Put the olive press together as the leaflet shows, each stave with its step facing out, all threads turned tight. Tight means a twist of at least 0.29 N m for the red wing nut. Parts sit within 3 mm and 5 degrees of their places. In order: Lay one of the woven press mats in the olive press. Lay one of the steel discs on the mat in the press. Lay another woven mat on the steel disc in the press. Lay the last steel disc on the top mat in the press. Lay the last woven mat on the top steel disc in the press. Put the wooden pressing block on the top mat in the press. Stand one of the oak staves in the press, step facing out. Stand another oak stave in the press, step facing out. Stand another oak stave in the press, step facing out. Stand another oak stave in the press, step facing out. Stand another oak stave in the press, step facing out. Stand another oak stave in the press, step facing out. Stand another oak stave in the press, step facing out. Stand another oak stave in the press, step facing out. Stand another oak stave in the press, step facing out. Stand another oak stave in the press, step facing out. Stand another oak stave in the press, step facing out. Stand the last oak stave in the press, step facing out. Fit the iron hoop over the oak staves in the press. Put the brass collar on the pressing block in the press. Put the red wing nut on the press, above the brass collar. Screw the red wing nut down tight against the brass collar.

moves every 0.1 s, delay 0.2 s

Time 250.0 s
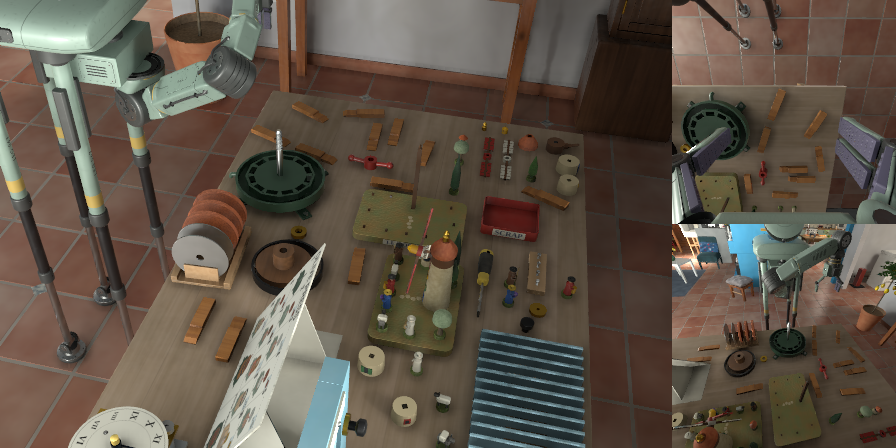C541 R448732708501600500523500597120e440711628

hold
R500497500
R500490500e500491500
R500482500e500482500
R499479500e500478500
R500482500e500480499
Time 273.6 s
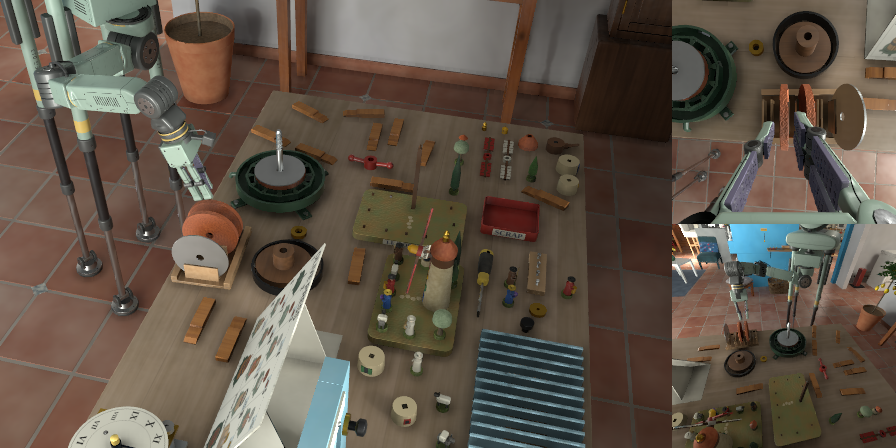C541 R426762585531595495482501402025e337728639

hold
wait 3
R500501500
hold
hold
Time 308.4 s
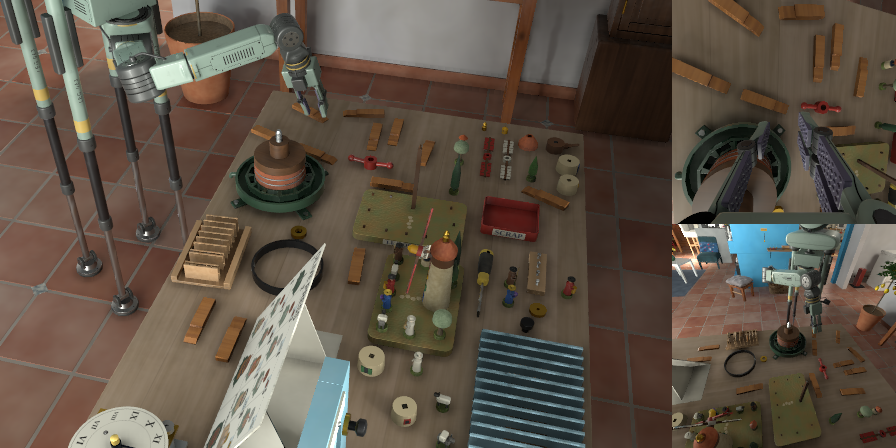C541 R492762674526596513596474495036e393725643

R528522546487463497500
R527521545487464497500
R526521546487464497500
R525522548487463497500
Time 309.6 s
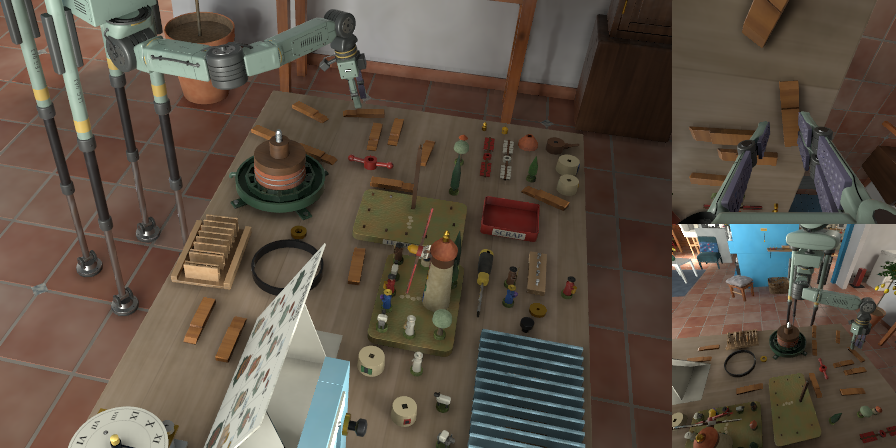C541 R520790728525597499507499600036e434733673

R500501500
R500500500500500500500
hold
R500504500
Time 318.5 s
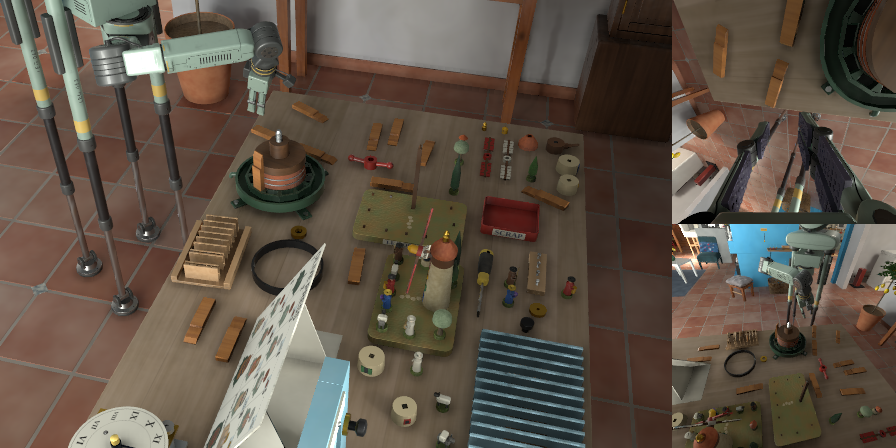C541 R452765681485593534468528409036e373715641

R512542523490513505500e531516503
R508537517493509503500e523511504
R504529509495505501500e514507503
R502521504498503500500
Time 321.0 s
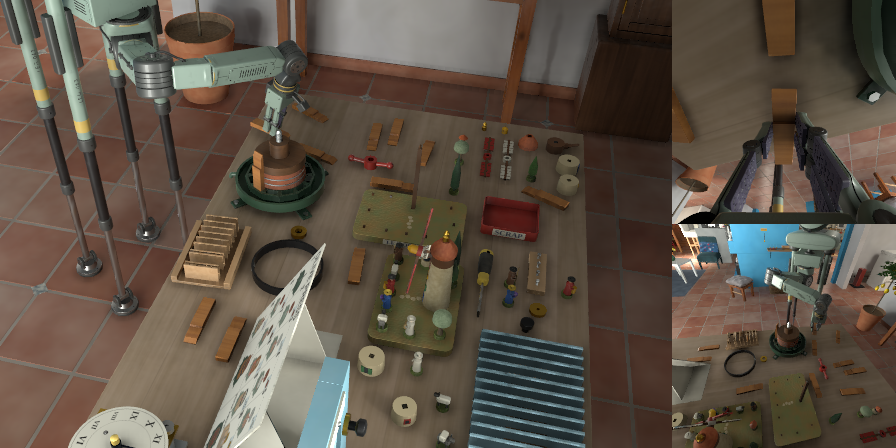C541 R459791695478596517444502417027e393724643

R481450467527484504500
R480451464530483501500e486507494
R481451465531483496500e485497497
R484454470530485489500e484498497
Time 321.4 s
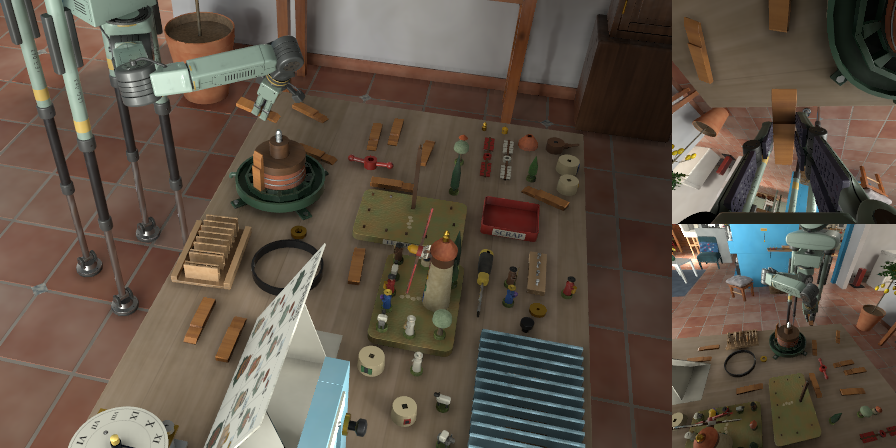C541 R451766681468582546463534414027e382726639

R487459474529486481500e481503496
R490473479524490474500e474514493
R490486481518495469500
R485498475515499465500
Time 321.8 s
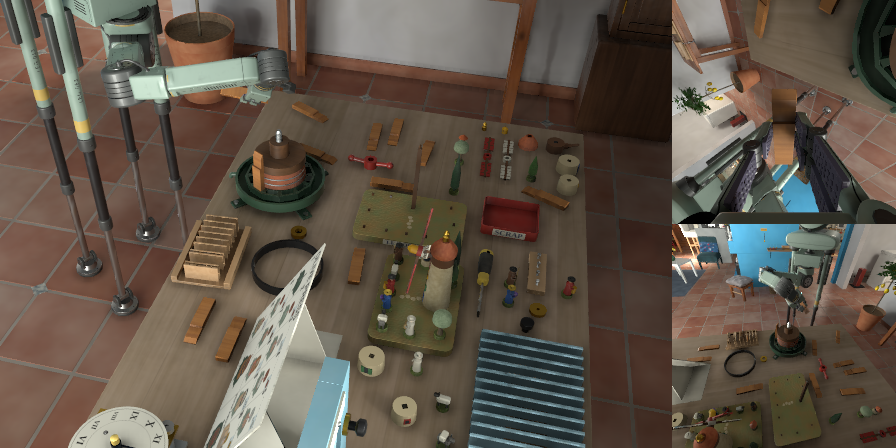C541 R446750671472567569489569428027e376726638

R481506467511502464500
R478511458507507463500
R477513454504510464500
R480515455498514465500
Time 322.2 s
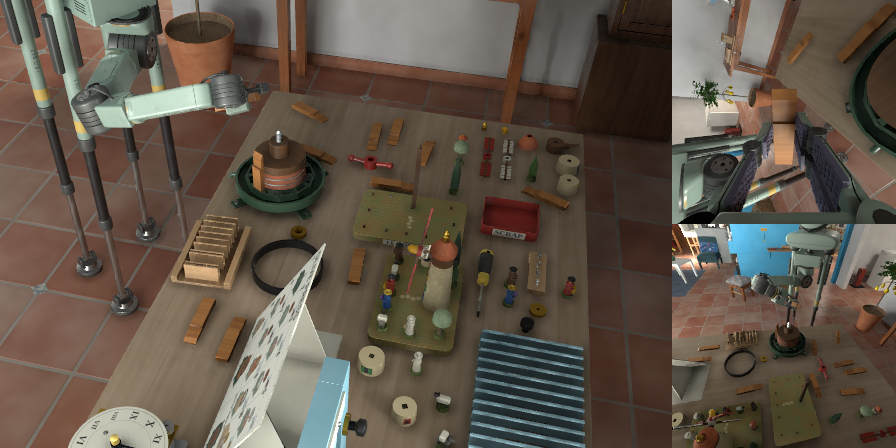C541 R440750658505558581529577443027e358742634

R486517462493517468500
R492517469489519470500
R497516475486519472500
R502516481483520474500
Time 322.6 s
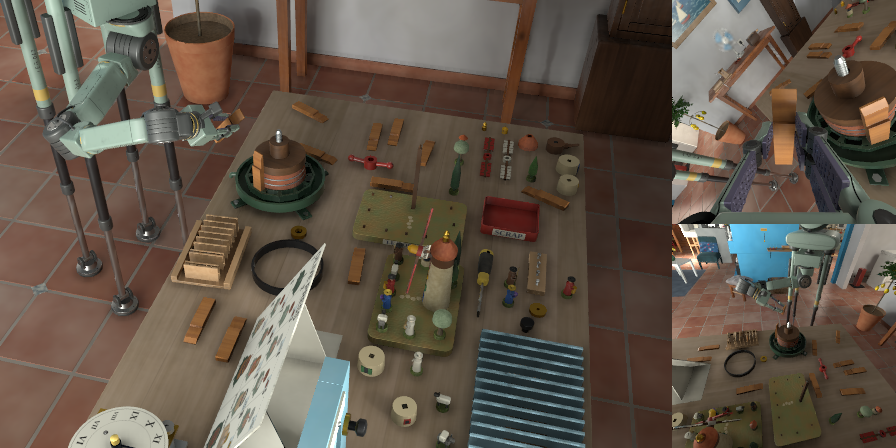C541 R432757638556545570550549428027e331769641

R504517485482522475500e471552538
R508518490483520479500
R512518495486516484500
R516518500492509490500
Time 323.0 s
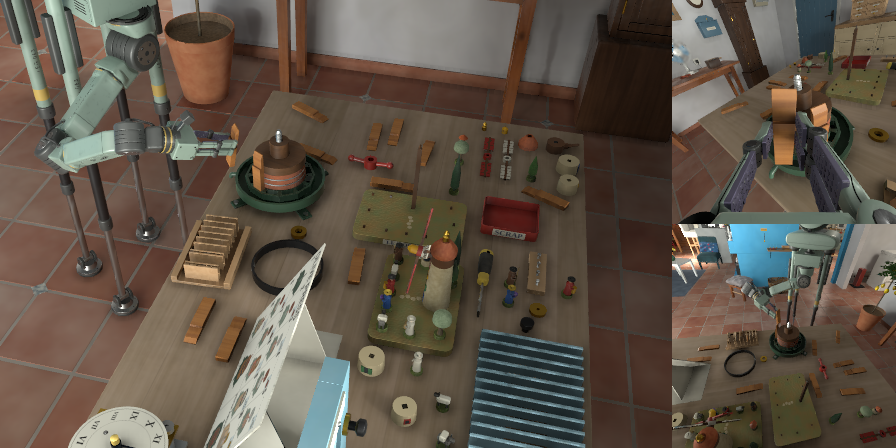C541 R434764632585534541539515409027e321786652

R516515502496504496500
R510509502
R504504501500500500500
hold
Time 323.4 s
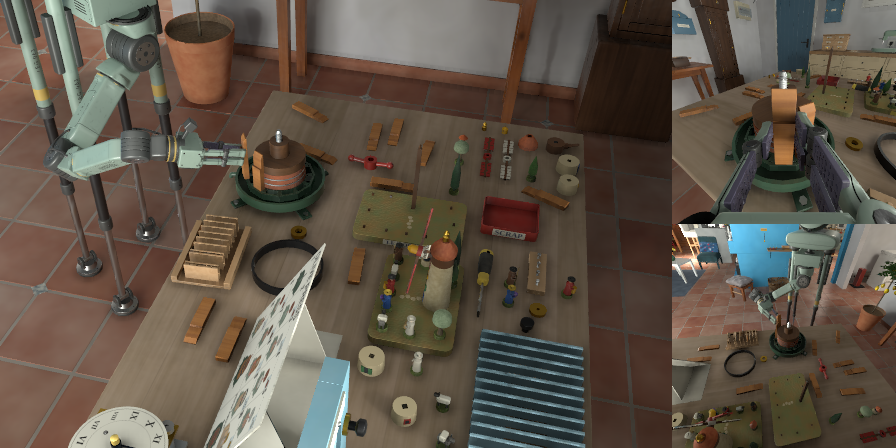C541 R440771632593526527528500404027e320800662

hold
R505502502
R510504503
R508506503
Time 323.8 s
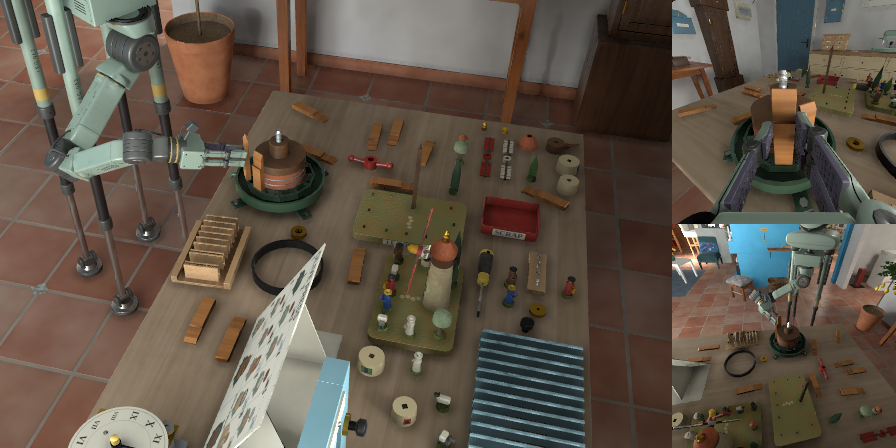C541 R441771632593526527528500404027e320800662

R503507501
R500508500
R500510500
R500512500
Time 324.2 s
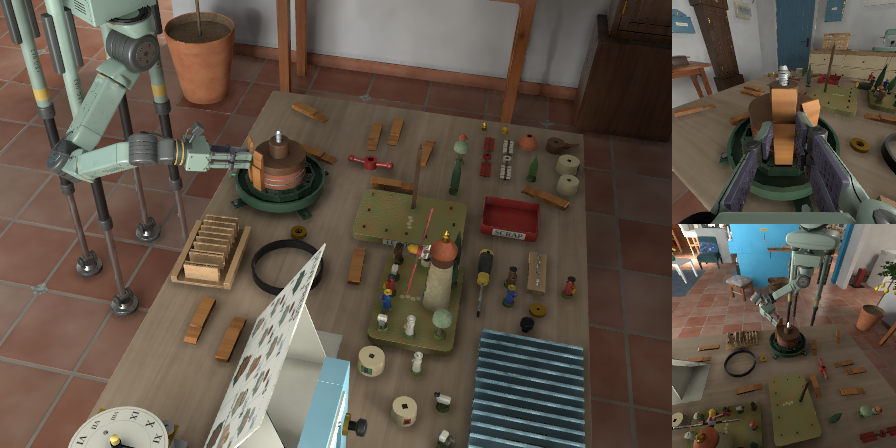C541 R443774633593526527528500404027e322801662

R501513500
R500507500
hold
hold
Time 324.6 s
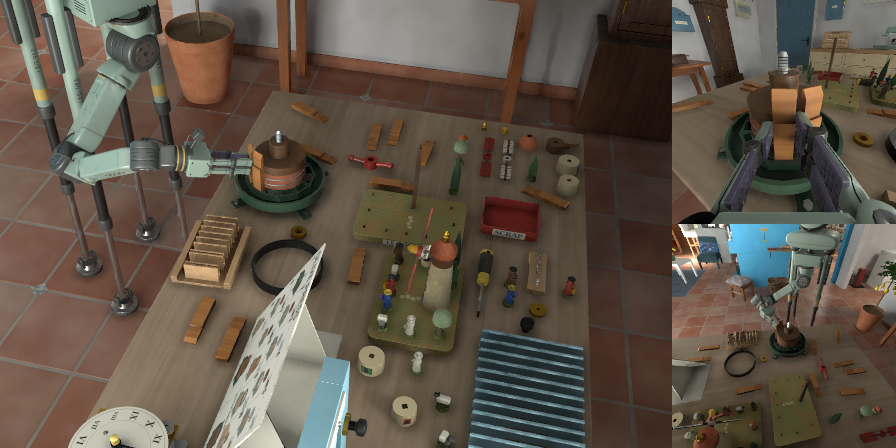C541 R443779633593526528528500404027e322804664

R500501500500500500510
R500501500500500500505
hold
hold
R497498499
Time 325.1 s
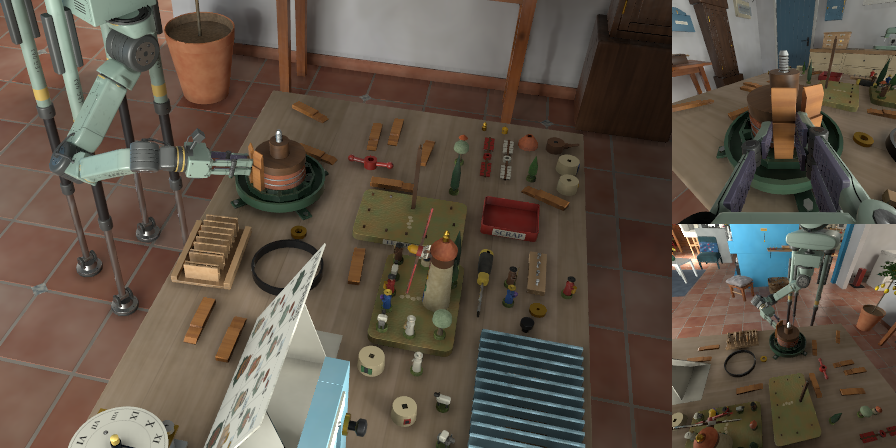C541 R443779633593526528528500404031e322805665

R492497497
R486493496
R480488495
R481478495
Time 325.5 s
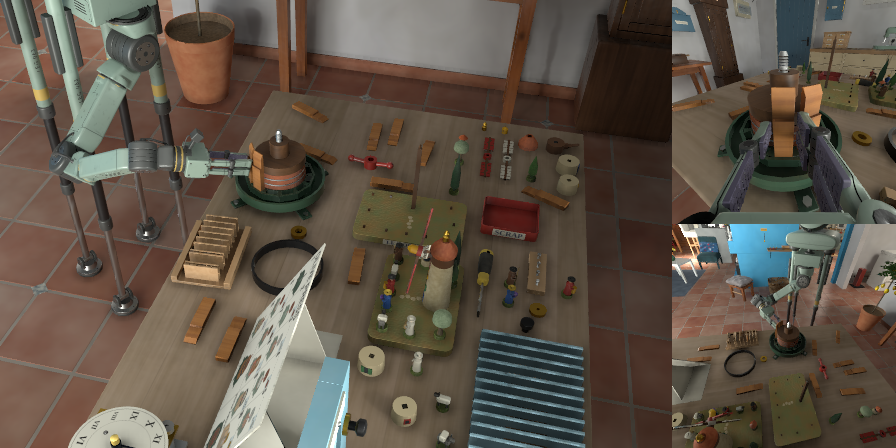C541 R442778632593526527528500404032e321804665

R488465496
R494455498
R498453499
R499458500
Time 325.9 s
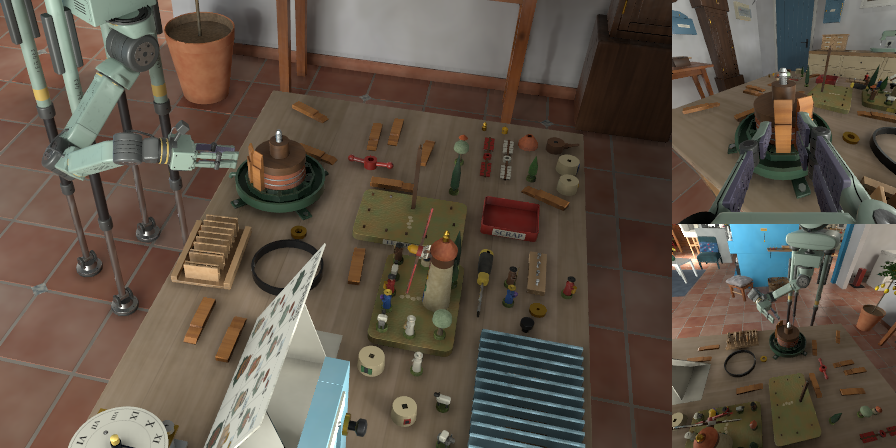C541 R435768630593526527528500404032e318799663

R500469500
R501481500
R500492500
hold
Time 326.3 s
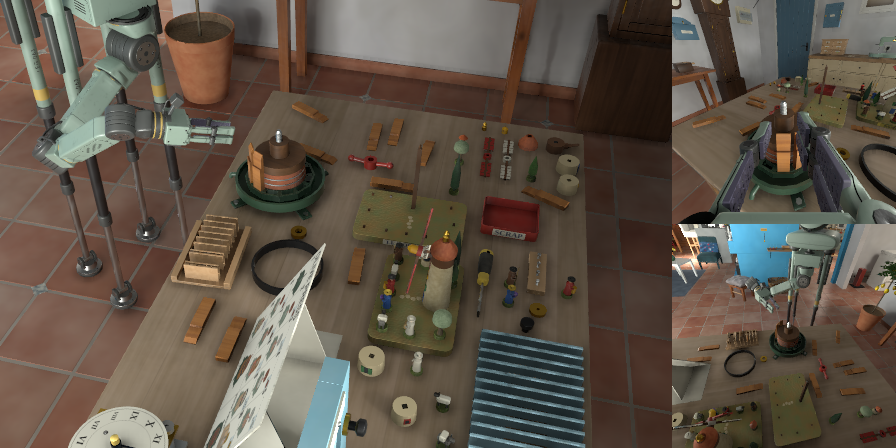C541 R434751630592526527528500404032e317788655

hold
hold
hold
hold
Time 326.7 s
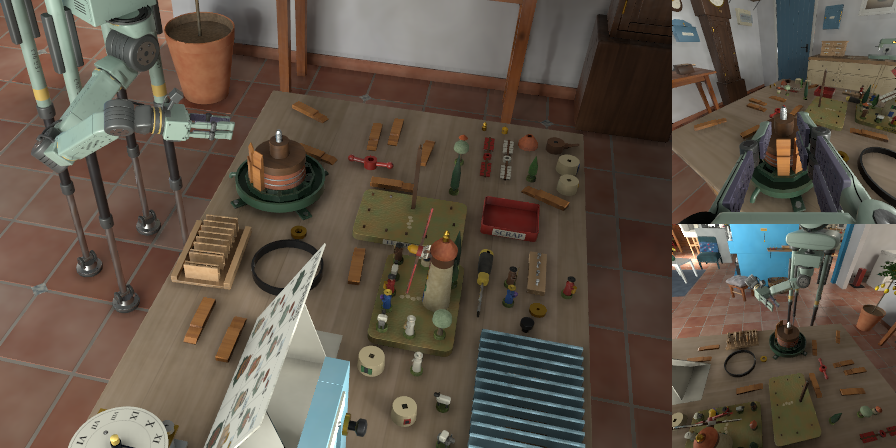C541 R434749630593526528528500404032e317787655

B500502499
B500505497
B499509496
B499512495
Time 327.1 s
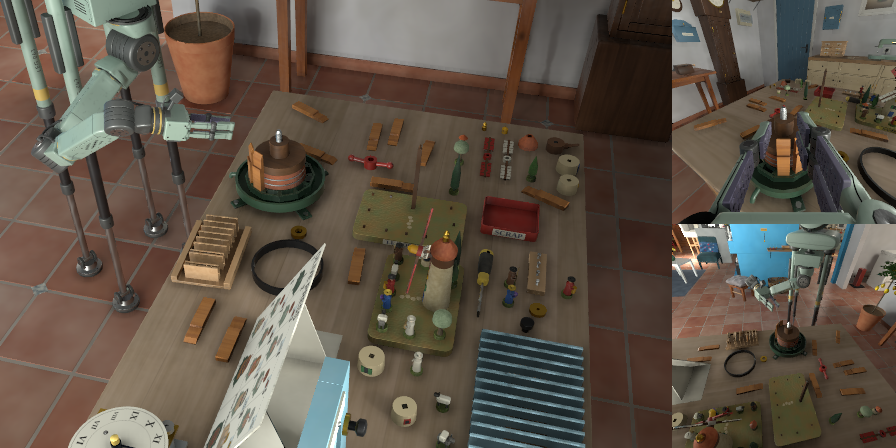C541 R434749630593526527528500404032e317787655

B498515493
B498517491
B498520490
B498523489
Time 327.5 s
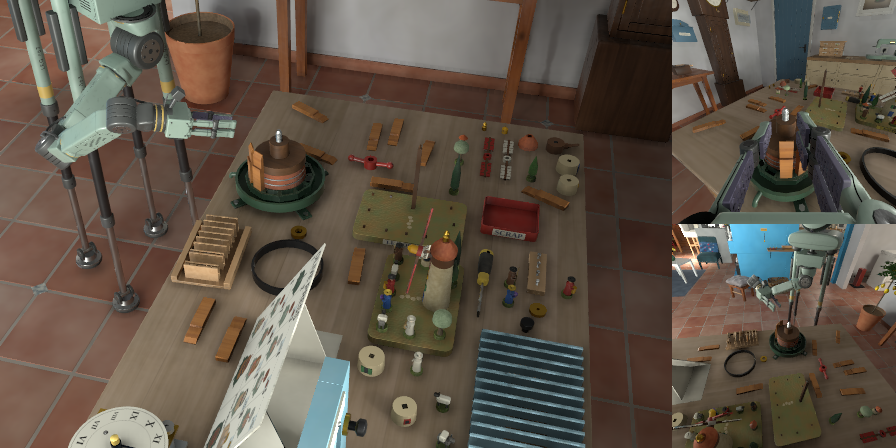C541 R435749632593526526526500404032e319787659

B498525487
B497527486
B497530485
B497533484
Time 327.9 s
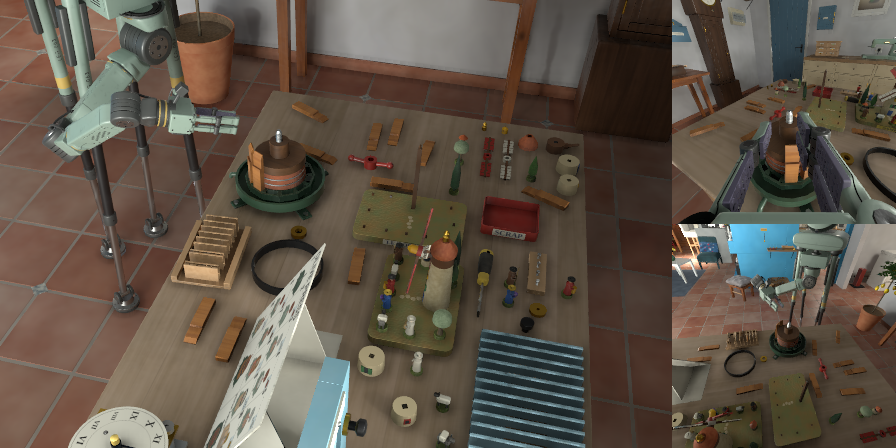C541 R437749636594526522523500403032e321787667

B497534483
B497536482
B496538481
B496540481
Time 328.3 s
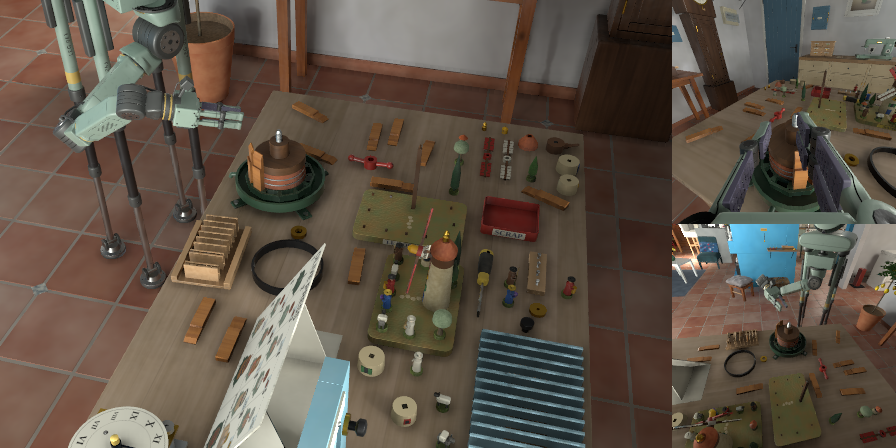C541 R439749642595526517518500402032e325787678

B496541480
B496543479
B496544478
B496544478
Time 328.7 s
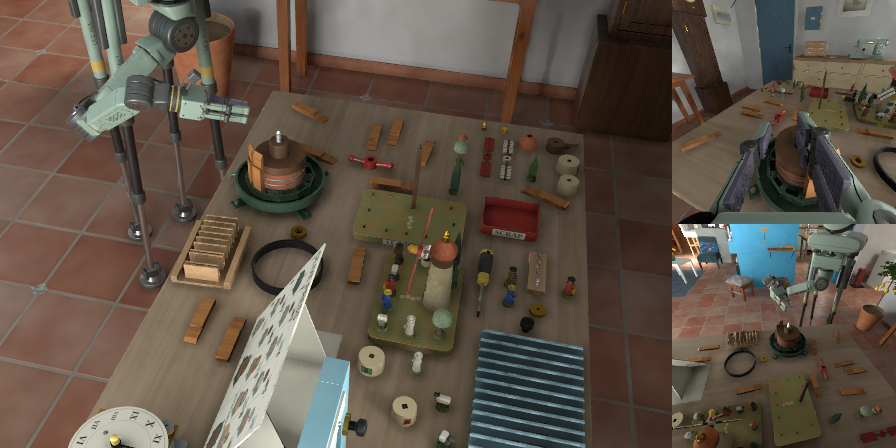C541 R443749649596526512512500401032e331787691

B496545478
B496545478
B496546478
B496546477
